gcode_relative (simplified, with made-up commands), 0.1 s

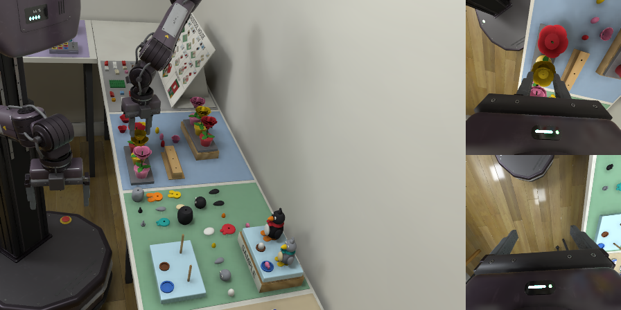R 390 -224 173, 0 0 -100, 71 71 0, 110. L 309 178 142, 0 0 -100, 53 85 0, 41. Base. Camera 1048 -773 975, -32 74 -59, 85 49 16

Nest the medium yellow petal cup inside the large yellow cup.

T2 G91 G1 X-0.1 Y-0.2 Z-1.9 A0.0 B0.0 C0.0 S39.5
